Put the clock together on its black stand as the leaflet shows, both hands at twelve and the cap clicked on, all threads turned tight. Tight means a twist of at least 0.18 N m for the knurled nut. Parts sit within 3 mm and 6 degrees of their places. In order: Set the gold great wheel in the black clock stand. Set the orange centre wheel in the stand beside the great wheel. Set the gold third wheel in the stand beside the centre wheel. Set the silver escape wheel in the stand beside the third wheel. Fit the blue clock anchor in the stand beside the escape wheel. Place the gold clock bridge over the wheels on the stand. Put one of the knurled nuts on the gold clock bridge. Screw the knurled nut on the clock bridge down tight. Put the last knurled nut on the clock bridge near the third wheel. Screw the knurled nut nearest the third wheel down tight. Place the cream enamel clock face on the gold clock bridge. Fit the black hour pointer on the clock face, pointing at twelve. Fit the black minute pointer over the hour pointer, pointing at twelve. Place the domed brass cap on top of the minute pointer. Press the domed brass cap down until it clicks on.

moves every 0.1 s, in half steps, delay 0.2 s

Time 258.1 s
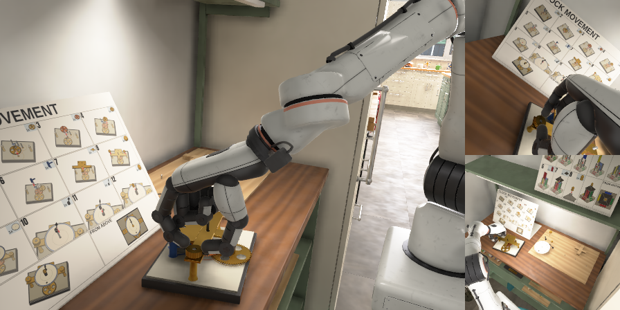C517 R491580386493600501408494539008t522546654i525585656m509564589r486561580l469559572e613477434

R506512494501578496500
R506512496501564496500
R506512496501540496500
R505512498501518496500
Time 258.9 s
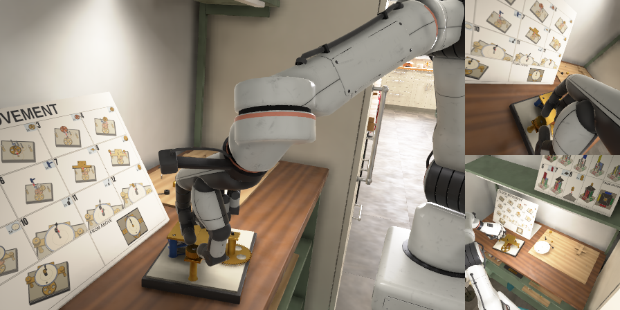C517 R492580385497600505457494590007t517546653i525585655m509564589r486561580l469559572e595487418

Rt500499500i500499500
Ri499501500
Rt500498500i500502500
Rt500497500i500502501
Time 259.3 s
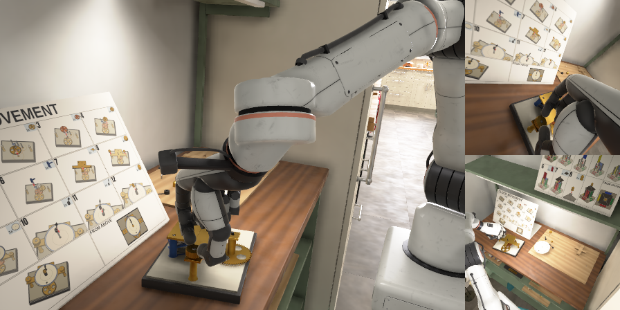C517 R492580385497600505457494590008t517546653i525586655m509564589r486561580l469559572e595487418

Rt500496500i499503501
Rt503496501i499506502m500498507r500500504l500499502
Rt505497501i499506502m500499508r500499506l501497508
Rt505498501i499505502m500500508r500495507l501498505
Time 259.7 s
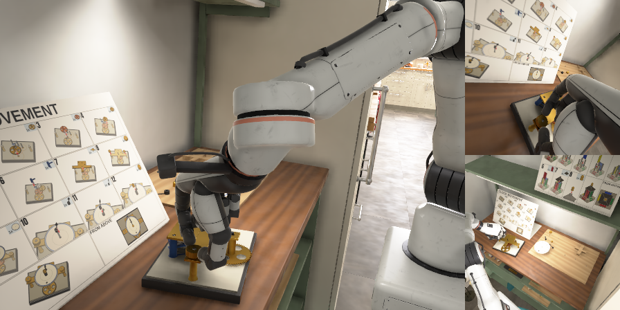C517 R492581384497600505457494590013t517543653i525589655m509564589r486561580l469559572e595487417

Rt504499501i500501501m500500508r500497507l502497505
R504498501500488500500i500499500m500499507r499501505l501498504
R503498503500468500500m500499506r500501505
R503498503500444500500r500500503l500500503
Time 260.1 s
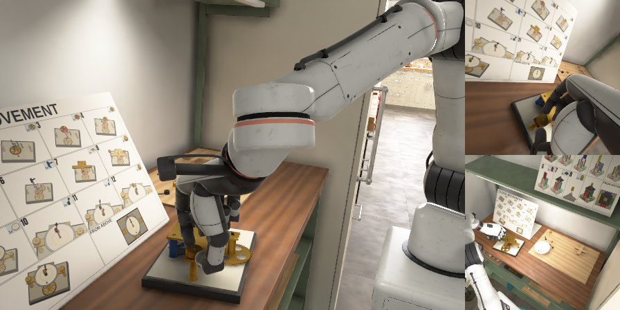C517 R492582384497600505456494590018t523540655i524594657m509563601r486557589l470555580e595487417

R503500503499424502500
R502498505499414502500r500499502l500501502
R502496505499412502500
R503496503499418504500t501501500
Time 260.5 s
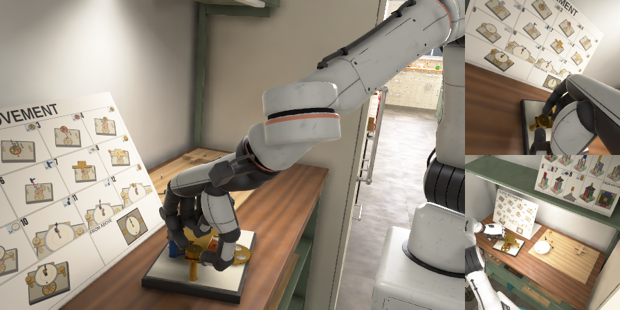C517 R491582384496600504421494561017t524540655i524593657m509562605r486558593l470555583e603481425

R505498504497428503500
R503498503497436503500
R501496503497450503500
R501496503497462501500
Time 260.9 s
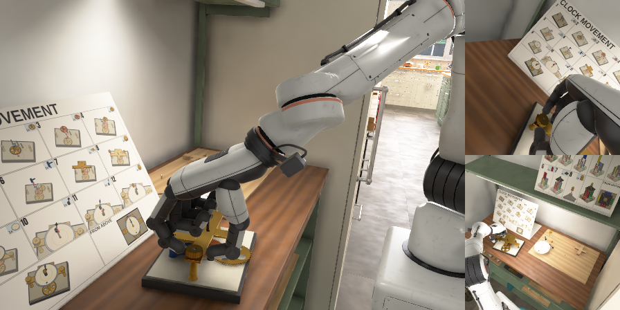C517 R491582385495600502400495507016t524540655i524593657m509562605r486557594l470555584e614477436

R503498503497470501500
R503498503497470501500
R501498503497470501500
R501498503499472502500
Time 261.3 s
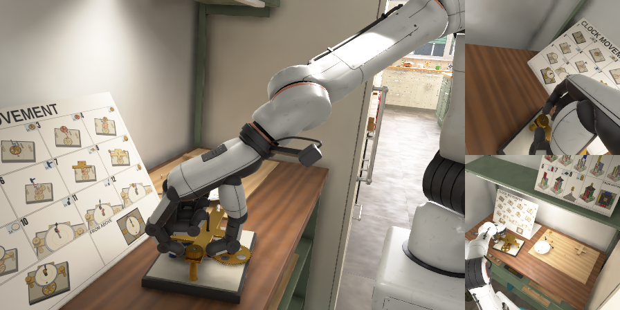C517 R491582385494600499403494478016t524541655i524593657m509562605r486557594l470555584e617476439

R501500503500472500500
R502500501498470499500
R501500503498472499500
R501498503498472499500
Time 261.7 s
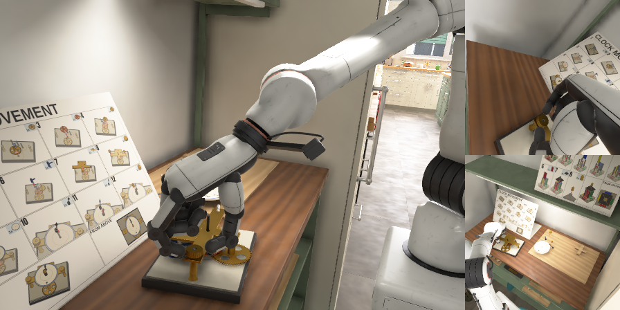C517 R491582385494600499410494457016t524541655i524593657m509562605r486557594l470555584e616476440

R502498501497470501500
R502500501498470499500
R504502501498464499500
R501500503498454499500
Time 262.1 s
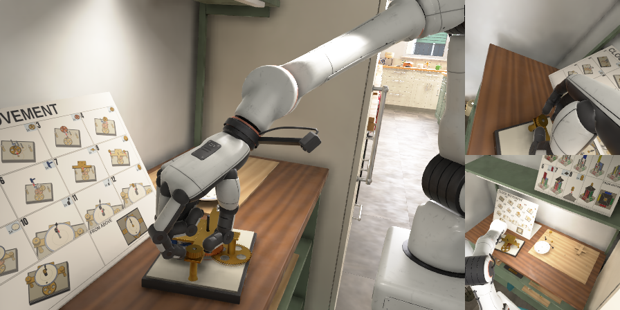C517 R491582385495600497421494438016t524541655i524593657m509562605r486557594l470555584e613477441

R502500501498450499500
R502500501498448499500
R504500501500450500500
R504500501501464498500
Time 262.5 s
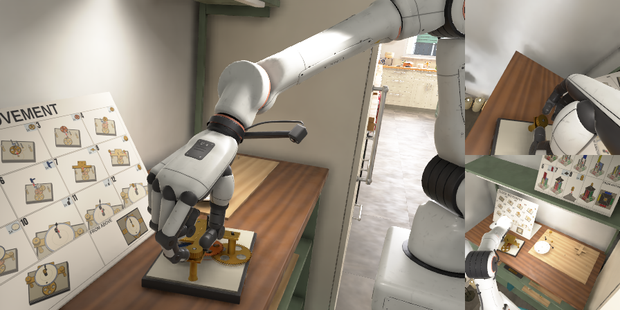C517 R491582384496600495447494415016t524541655i524593657m509562605r486557594l470555584e606478440

R503502503499484497500
R503502503499496497500
hold
hold
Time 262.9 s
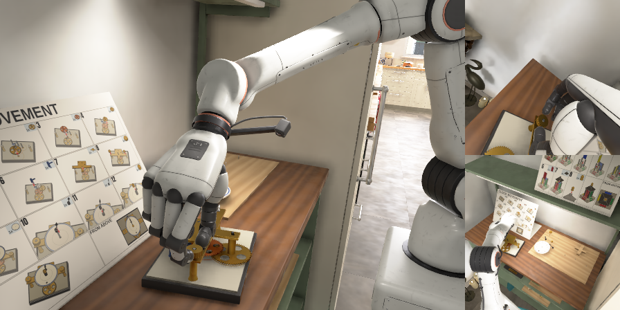C517 R490582384497600494466494406016t524541655i524593657m509562605r486557594l470555584e599481440

Rt500504500i501495500
R504500499
Ri501495500
Rt500502500i500495500
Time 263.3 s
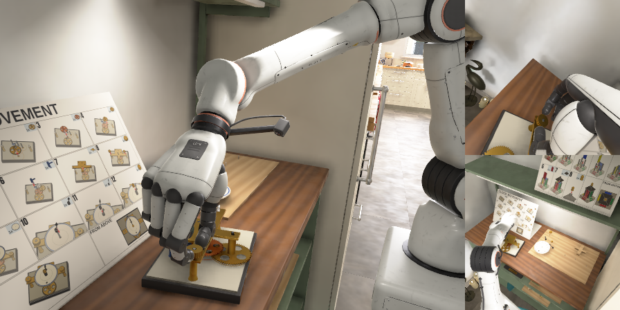C517 R490582384498600494466494406013t524542655i525591657m509562605r486557594l470555584e598481440

Rt500499500i500499500
Rt500503498i500495497m500500499r500500498l501500499
Rt501509495i502489494m500499495r500500496l501501496
Rt502514493i503485492r500500496
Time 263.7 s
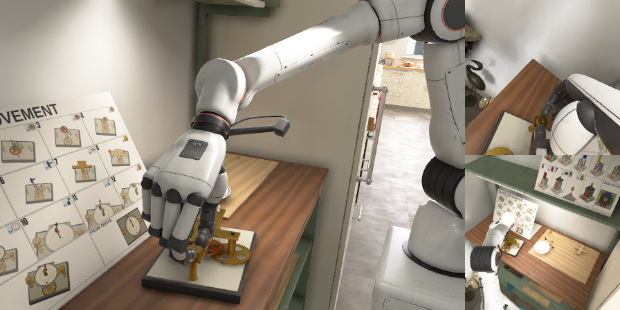C517 R490582384498600494466494406010t524544655i525588657m509562605r486557594l470555584e598481440

R504498501m500500495r500500496l501501496
Rt501514495i502485494m500500495r500500496l501501497
R504498501500510500500r500500496l501501497
R505498504500530500500m500500496r500501496l500501497
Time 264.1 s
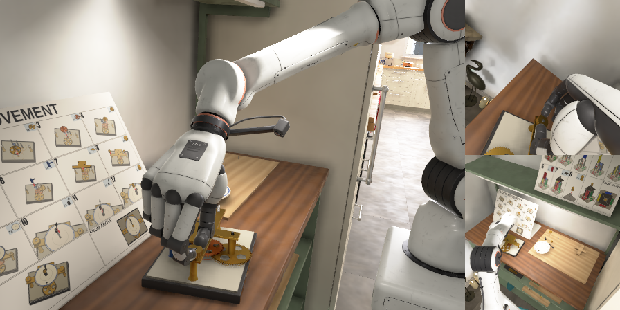C517 R490582384498600494466494406007t525546654i525586656m509561599r486557589l470557580e598481440

R505498504499544502500t502514494i503486493m500500496r500501496l500500497
R505498504499550502500m500500496r499501496l500501497
R505500504500552500500m500501496r499501496l500501497
R505500504500552500500
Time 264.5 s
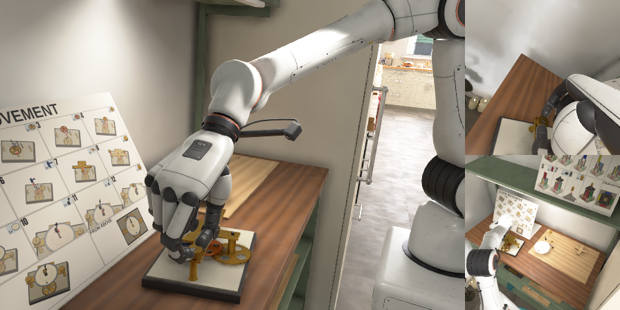C517 R491582384497600495446494416007t522546654i526586656m509561593r486558584l470558576e604479440

R503500503501544503500m500502498r500502498l500501498
R502500505501534503500
R502500505501532503500
R502500505501530503500t506514494m500501499r499502499
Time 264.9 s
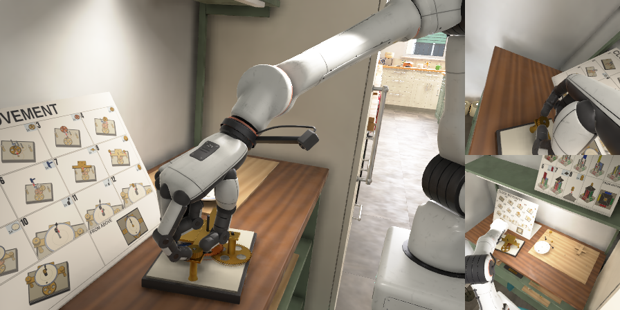C517 R491582384496600496421494439008t521546654i526586656m509563590r486559580l469559573e612477440

R502500505502530501500
R502500505500530500500
R504500506500532500500
R504500506502532501500
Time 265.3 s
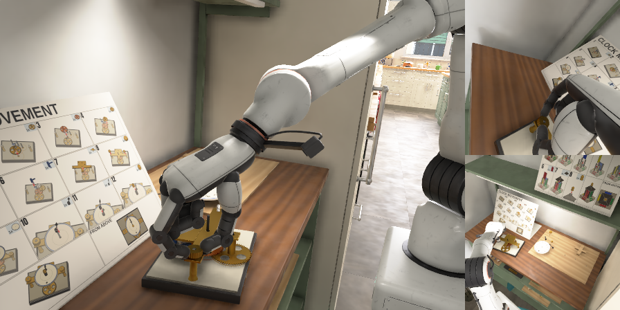C517 R491582384495600497410494458008t521546654i527586656m509564589r485561580l469560572e615476440

R504500506502532501500
R504500506501532498500
R504500506501532498500
R504500508503536499500
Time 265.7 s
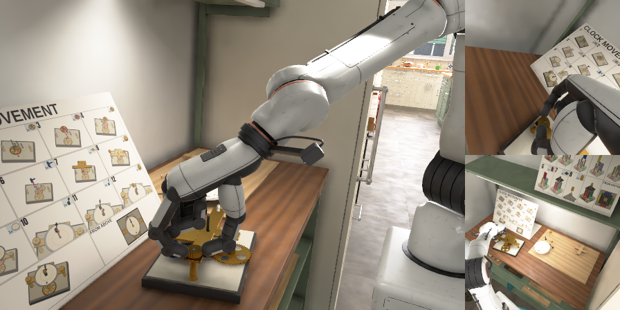C517 R491582383494600498403493479008t523546654i527586656m509564589r485561580l469560572e616476440

R506500508503548499500t506514494
R506500508500560500500
R506500508500570500500
R507500509501582498500
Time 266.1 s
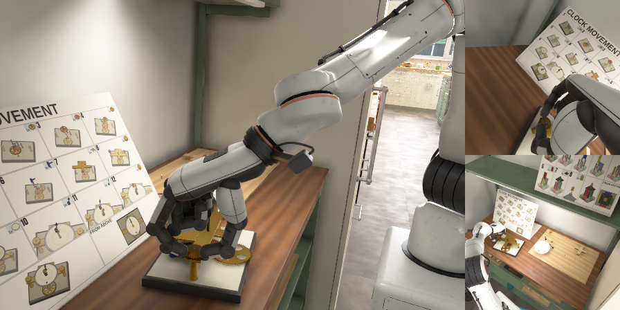C517 R491582383494600500401494508006t525548654i527585656m509564589r485561580l469560572e615476437

R508498507501588498500t501513495i501486494
R507498505501590498500
R508498503501584498500t500510497i502488495
R509502503501568496500t498506498i503487494
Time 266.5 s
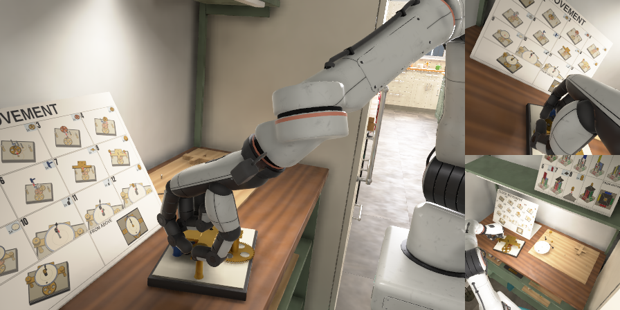C517 R491582384494600503422493562000t529556651i526579655m509564589r485561580l469560572e606480429

R510502501501544498500t498507498
R508504501501520498500t498508497i501487493
R508504501
Rt497499504i499498502m499497517r501496514l501496513
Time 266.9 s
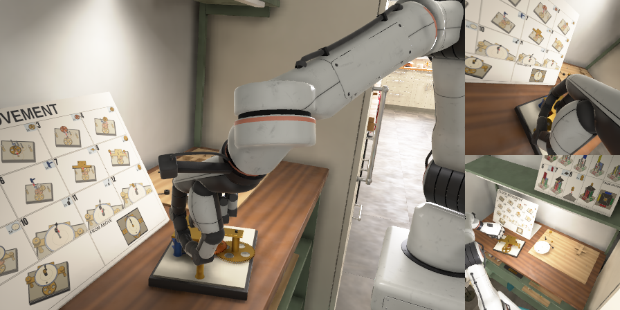C517 R491581384496600505456494590000t528559651i529575655m509564589r485561580l469560572e594487418

hold
Rt498491503i499509502m500499508r500498507l501498506
Rt499486501i498516499m500501503r500500503l500500502
R512508502500502500500t499483500i497523499
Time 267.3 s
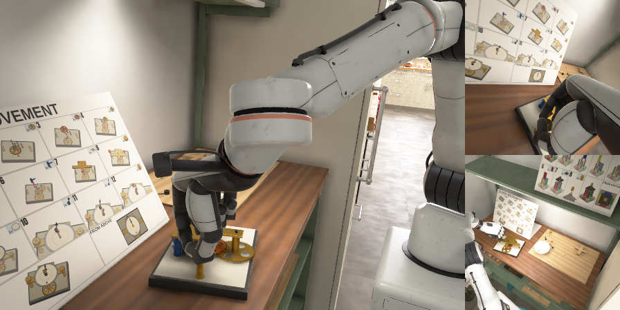C517 R490580384497600506457493590000t526558654i527576657m509561604r486557592l470555584e594487417

Ri496522501
Ri498509500
R504500501i500497500
R504500501500490500500i501493500
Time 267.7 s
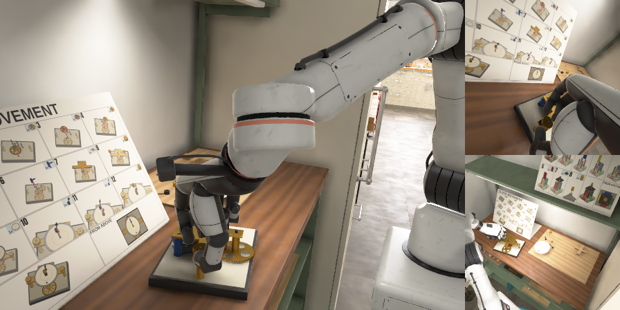C517 R492581384497600506457493590019t524541654i523600656m509562605r486557594l469555584e594487417

R503500503500472500500i501494501
R503498503500450500500
R503498503499428502500
R503498503499416502500
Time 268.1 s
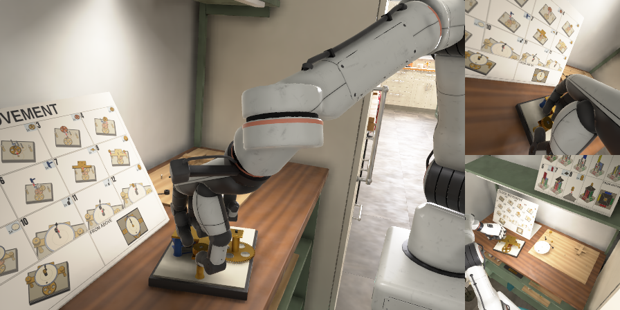C517 R492582384497600506445494583017t524540654i524594656m509562605r486557594l469555584e597486419

R502498505499412502500
R502498505497418501500
R503496503497426503500
R503496503497434503500
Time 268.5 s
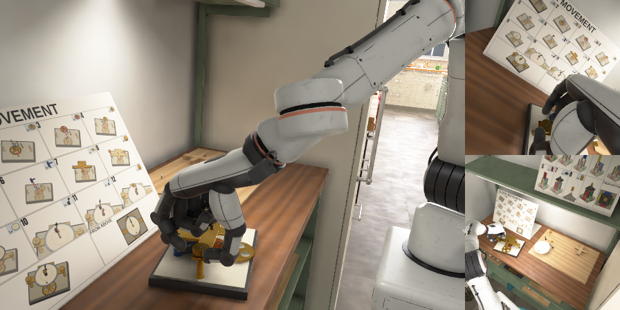C517 R491582385495600503407495535017t524540654i525593657m509562605r486557594l469555584e609479431

R502496505497446501500t499501500
R501496504497460501500
R499498504497468503500t498502500
R501498504497470503500
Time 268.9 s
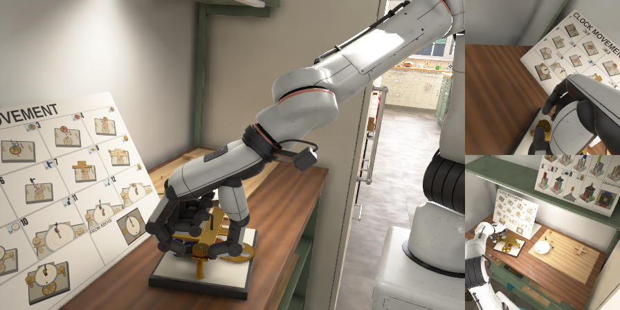C517 R491582384495600500401495491017t526539655i525593657m509562605r486557594l469555584e616476438

R501498504499470502500t497503499
R498500506500472500500t497504499
R498500506498470499500
R495498507498470499500t495504499
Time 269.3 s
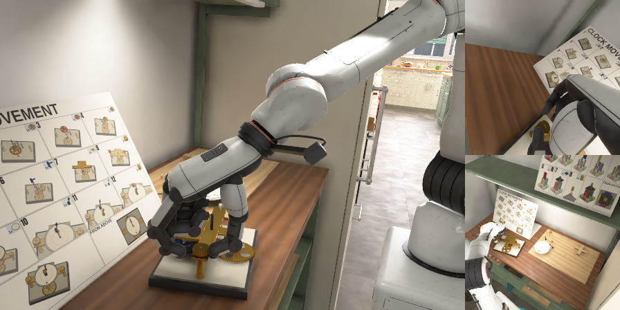C517 R492582384494600499405494469018t527538655i525593657m509562605r486557594l469555584e617476440

R495498507497470501500t494505498
R494498504497468501500
R495498502497468501500t495507498
R495498502498468499500t494507498
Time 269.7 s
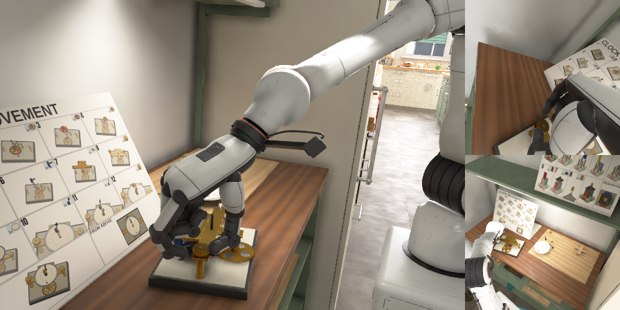C517 R492582384495600498414494449019t526537655i525593657m509562605r486557594l469555584e615476440

R494498504500462500500t494508497
R492498504500454500500t494509497
R491496501498448499500
R493496502498446499500t497510497
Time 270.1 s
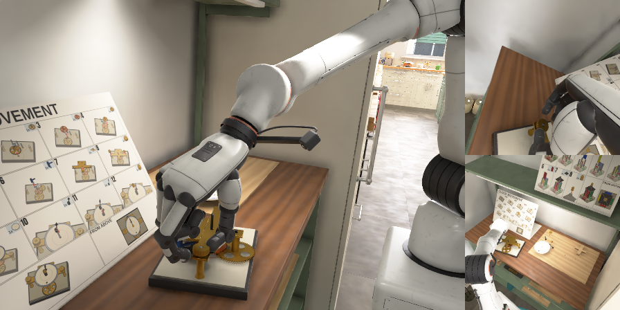C517 R492582384495600497430495428019t523537655i525593657m509562605r486557594l469555584e611477441

R498498499498448499500
R501498498498460499500t501508498
R503498499499480497500t503506498
hold
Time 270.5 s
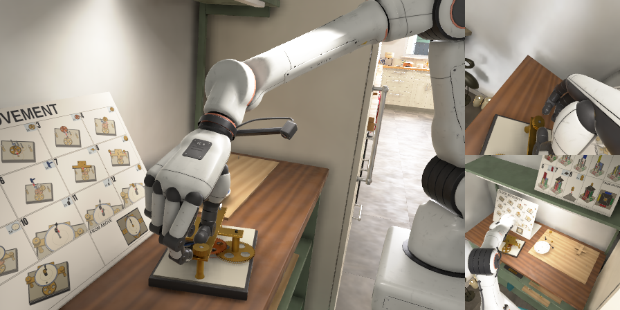C517 R491582385496600495462494408014t519542654i525593657m509562605r486557594l469555584e602480440

Rt503504499
Rt503504499
R507498498t504503499
R512500502
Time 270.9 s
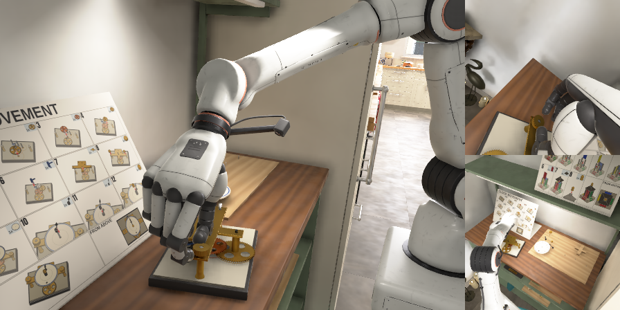C517 R490582385497600495466494406014t521542654i525593657m509562605r486557594l469555584e599481440

R517500506t504503499
R519500507t504502499
R515500505
R509500503t502500500
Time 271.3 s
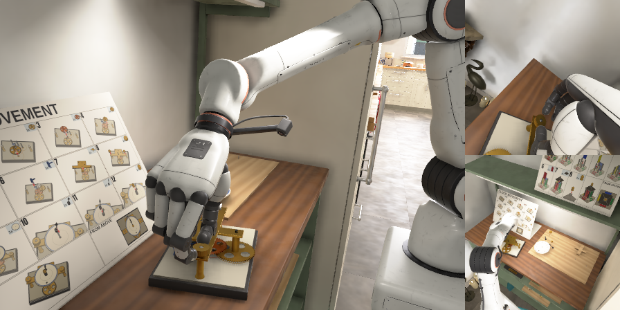C517 R492582386497600494466494406013t524543654i525593657m509562605r486557594l469555584e600480440

Rt500498501
Rt499497501
Rt498497501
Rt498504501i500495500
